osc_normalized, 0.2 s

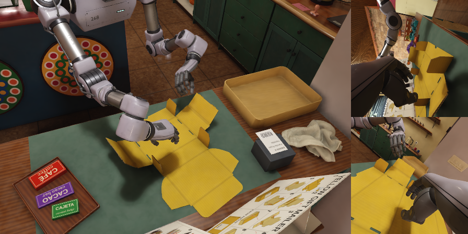R 601 -106 114, -5 18 -98, 5 98 18, 36, tips 15 21 124, 23 72 125, 5 72 125, -13 73 122, -34 73 109. L 466 132 131, 69 -24 -68, 10 96 -24, 36, tips 15 -21 124, 23 -72 125, 5 -72 125, -13 -73 122, -34 -73 109. Base. Camera 1093 -499 888, -51 47 -72, 63 77 5

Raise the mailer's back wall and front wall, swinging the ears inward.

[0.097, -0.092, -0.004, -0.071, 0.025, 0.006, 0.24, 0.000, 0.000, 0.000, 0.000, 0.000, 0.000, 0.000, 0.000, 0.000, 0.000, 0.000, 0.000, 0.000, 0.000, 0.000, -0.082, -0.028, -0.050, 0.017, -0.213, 0.050, 0.26, 0.000, 0.000, 0.000, 0.000, 0.000, 0.000, 0.000, 0.000, 0.000, 0.000, 0.000, 0.000, 0.000, 0.000, 0.000, 0.000, 0.000, 0.000]
